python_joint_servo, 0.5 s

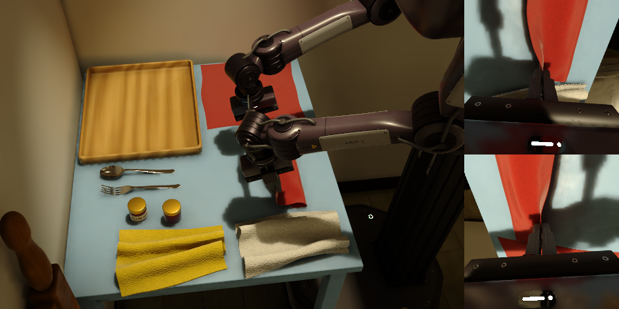R joints -3 -3 -10 78 -11 -90 -68, 351 -130 51, -28 0 -96, 96 0 -28, 2. L joints 0 -5 -17 72 -17 -89 -56, 352 67 51, -28 0 -96, -96 1 28, 2. Torso joints 944. Base. Camera 549 809 1039, -8 -65 -75, -99 12 0
right.servo_j([-0.055, -0.045, -0.170, 1.353, -0.201, -1.579, -1.194])
right.gripper.move(0.002)
left.servo_j([0.008, -0.086, -0.289, 1.264, -0.294, -1.562, -0.982])
left.gripper.move(0.002)
torso.move(0.944)
base.move(0.000, 0.000, 0.000)

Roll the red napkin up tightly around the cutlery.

right.servo_j([0.054, -0.066, -0.142, 1.191, -0.201, -1.589, -1.212])
right.gripper.move(0.004)
left.servo_j([0.073, -0.101, -0.279, 1.149, -0.288, -1.540, -0.991])
left.gripper.move(0.004)
